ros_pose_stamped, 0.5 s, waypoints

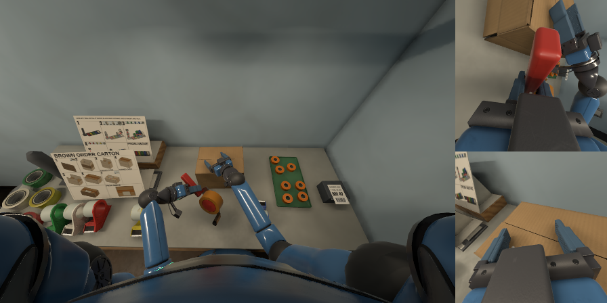R 592 74 211, 78 51 -37, 55 -84 0, 94. L 416 153 199, 45 -66 -61, -1 -68 73, 26. Base. Head 0 52. Camera 103 0 904, 62 0 -79, 0 -100 0
right_pose: {position: {x: 0.5916, y: 0.0738, z: 0.2105}, orientation: {x: -0.792, y: -0.235, z: -0.540, w: 0.161}}
right_gripper: {position: 0.0940}
left_pose: {position: {x: 0.4157, y: 0.1525, z: 0.1991}, orientation: {x: 0.892, y: 0.086, z: 0.212, w: 0.390}}
left_gripper: {position: 0.0264}
base: {forward: 0.0000, left: 0.0000, turn_left: 0.000}
head: {pan: 0.000, tilt: 0.909}

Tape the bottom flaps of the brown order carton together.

right_pose: {position: {x: 0.5903, y: 0.0736, z: 0.1987}, orientation: {x: -0.800, y: -0.238, z: -0.527, w: 0.159}}
left_pose: {position: {x: 0.4724, y: 0.1662, z: 0.3027}, orientation: {x: 0.909, y: -0.012, z: 0.288, w: 0.302}}
left_gripper: {position: 0.0000}
base: {forward: 0.0000, left: -0.0001, turn_left: 0.000}
